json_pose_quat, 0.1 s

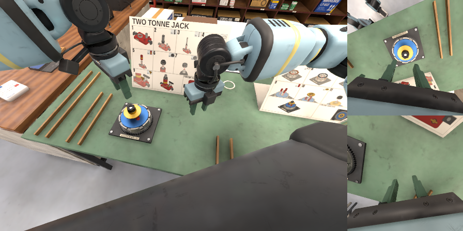R 442 -192 100, -1 1 -100, 10 -100 -1, 38. L 522 45 194, 0 0 -100, 89 46 0, 44. Base. Camera 203 -21 479, 53 -16 -83, -30 -95 0
{"right": {"position": [0.442, -0.192, 0.100], "rotation": [0.003, -0.999, -0.048, 0.007], "gripper": 0.038}, "left": {"position": [0.522, 0.045, 0.194], "rotation": [0.000, -0.519, -0.855, -0.001], "gripper": 0.044}, "base": [0.000, 0.000, 0.000]}

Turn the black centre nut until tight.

{"done": true}
